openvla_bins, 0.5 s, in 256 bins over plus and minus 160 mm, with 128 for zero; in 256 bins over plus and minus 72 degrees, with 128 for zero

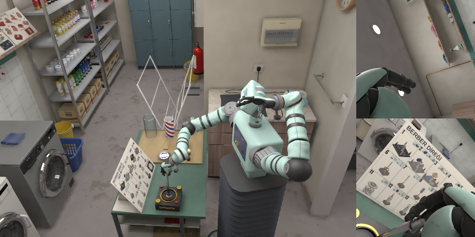R -68 335 1680, 6 82 57, -92 -18 35, 9, tips 10 27 104, 20 52 105, 4 45 104. L 277 -24 1110, -70 59 -41, 71 66 -25, 81, tips 13 10 103, 18 -89 104, 3 -90 105. Base. Camera 2340, -6 -82 -57

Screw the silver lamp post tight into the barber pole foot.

127 129 128 128 128 128 51 128 126 128 128 129 128 128 131 128 127 129 127 128 128 128 255 128 128 128 128 128 128 128 128 128 128 128 128
